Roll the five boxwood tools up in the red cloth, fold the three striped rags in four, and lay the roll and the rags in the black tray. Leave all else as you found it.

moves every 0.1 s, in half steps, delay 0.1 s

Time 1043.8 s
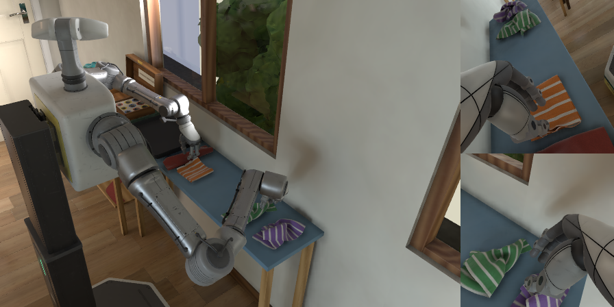C534 R542747533473594520560500580031t515527634i525575636m507574635r489543571e494708427 L462763630487598513427482566022t515469634i525430636m507430635r489457572e370686666

hold
hold
L499498492499500499500t500501500i500498500m500498500
L506498481499498499500t499505500i500495500m500495500
L512498465499496499500t499506500i500494500m500494500
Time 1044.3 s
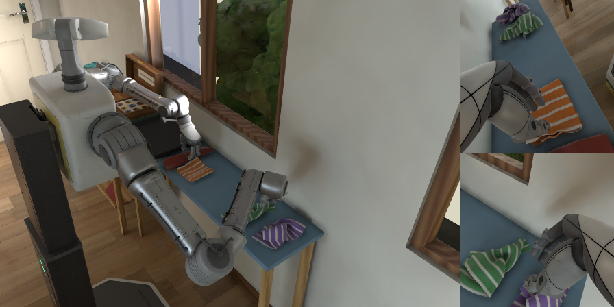C534 R542747533473594520560500580031t515527634i525575636m507574635r489543571e494708427 L463762629487599511427483566024t515469634i525429636m507429635r489457572e371686666

L520496451498496496500e526516491
L526496438498494496500
L531494429497494495500
L533496420496492496500
L535496416497492495500
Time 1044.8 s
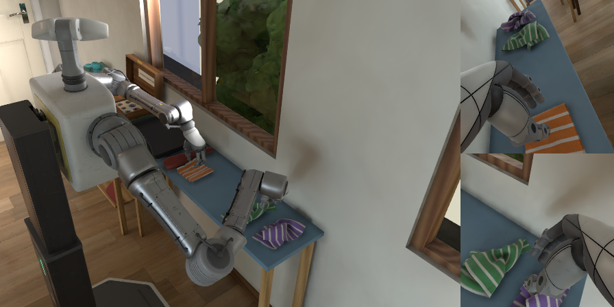C534 R542747533473594520560500580031t515527634i525575636m507574635r489543571e494709427 L470762614490599509423486563034t514475634i525424636m507424635r489457572e377692663

L536496414497492495500
L536496414495492493500
L535498419495492493500
L532498424497492495500
L531500426497492495500
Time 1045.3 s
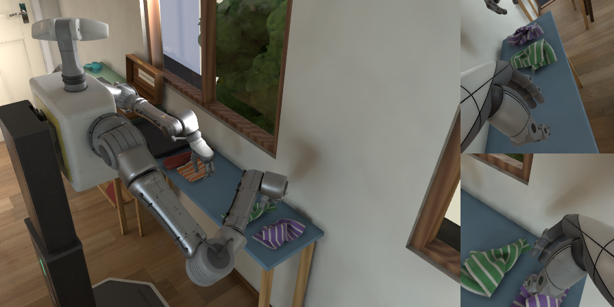C534 R542747533473594520560500580031t515527634i525575636m507574635r489543571e494709427 L481761592493600505418492557034t514475634i525424636m507424635r489457572e389704654

L531504426497492495500
L532508424497492495500
L532510422497490495500
L532514422497490495500
L532516424498490493500
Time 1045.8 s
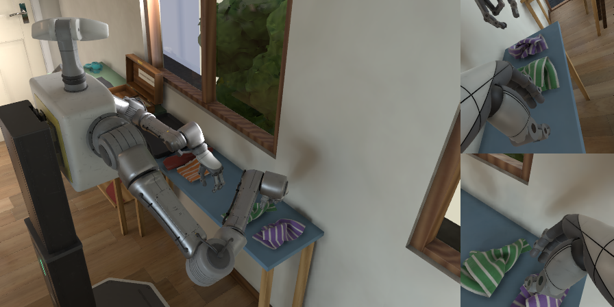C534 R542747533473594520560500580031t515527634i525575636m507574635r489543571e494709427 L490763572497600501414496550034t514475634i525424636m507424635r489457572e400715640

L530518430500492494500
L526520438498492496500
L523522450498494496500
L519522463
L514522475
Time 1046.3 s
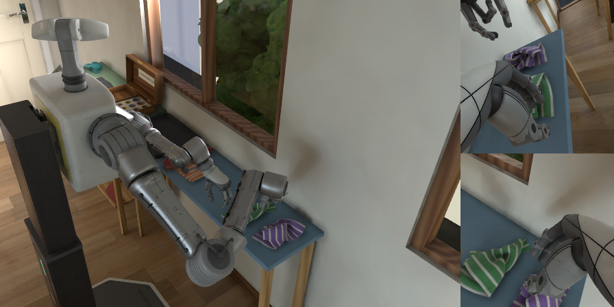C534 R542747533473594520560500580031t515527634i525575636m507574635r489543571e494709427 L498769556500600500410500544034t514475634i525424636m507424635r489457572e408724625

L509524484
L505526488
L505528491
L505528494
L504524498
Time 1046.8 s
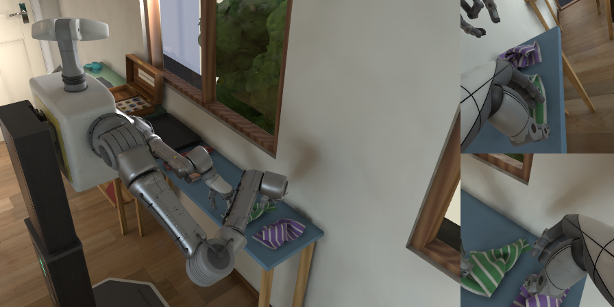C534 R542747533473594520560500580031t515527634i525575636m507574635r489543571e494709427 L501776552500600500410500544034t514475634i525424636m507424635r489457572e409727618

L503518503
L506514505
L507510507
L507508507
L505506507
